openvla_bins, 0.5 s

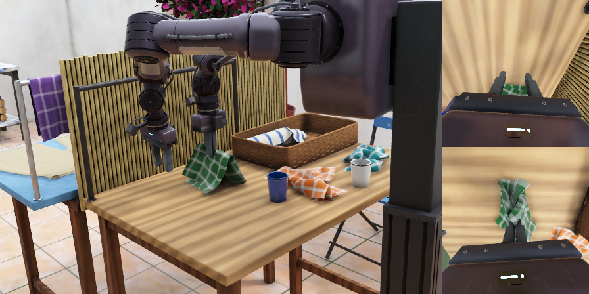R -31 11 1557, 6 95 30, 70 -25 67, 3. L -165 50 1452, 9 89 44, -67 -27 69, 42. Camera 583, -5 -95 -29

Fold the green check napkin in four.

127 97 118 128 128 128 13 128 128 128 128 128 128 98
